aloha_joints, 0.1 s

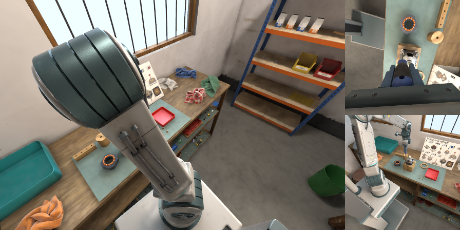R joints -49 16 -53 115 15 57 57, 473 22 294, 0 0 -100, 93 36 0, 31. Torso joints 590. Base. Camera -15 99 781, 53 -43 -73, -63 -77 0
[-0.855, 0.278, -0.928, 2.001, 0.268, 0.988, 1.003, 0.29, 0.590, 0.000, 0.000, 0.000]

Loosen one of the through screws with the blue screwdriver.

[-0.761, 0.253, -0.812, 2.003, 0.224, 0.975, 0.566, 0.00, 0.590, 0.000, 0.000, 0.000]
